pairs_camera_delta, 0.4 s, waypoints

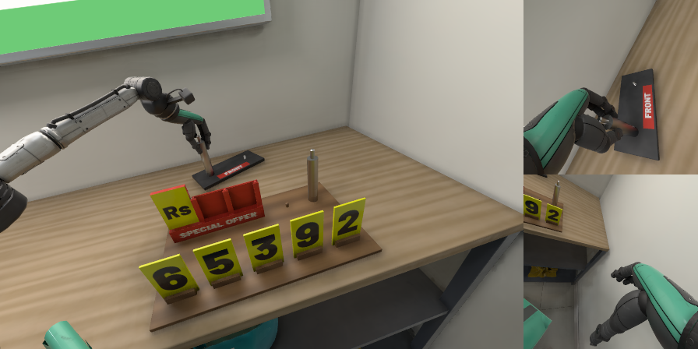R 322 102 -91, 15 83 53, 32 -55 77, 96, tips 15 -12 123, 21 106 124, 4 106 125, -13 107 122, -28 104 102. L -189 -83 631, 14 84 52, -37 53 -76, 15, tips 20 -32 124, 23 -64 125, 4 -60 124, -10 -42 56, -22 -42 51. Base. Head 30 18. Camera 357, -14 -83 -53

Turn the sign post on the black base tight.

R: position x=+1 y=+0 z=+0 | L: position x=+1 y=-3 z=+0 rotation rx=+7.3 ry=+38.0 rz=+23.8 grip=-14 thumb thumb_x=-5 thumb_y=-33 thumb_z=-16 index index_x=-2 index_y=+19 index_z=-8 middle middle_x=+1 middle_y=+12 middle_z=-6 ring ring_x=+0 ring_y=-1 ring_z=-1 little little_x=+1 little_y=+1 little_z=+0 | base forward=+0 left=+0 turn_left=+0.0
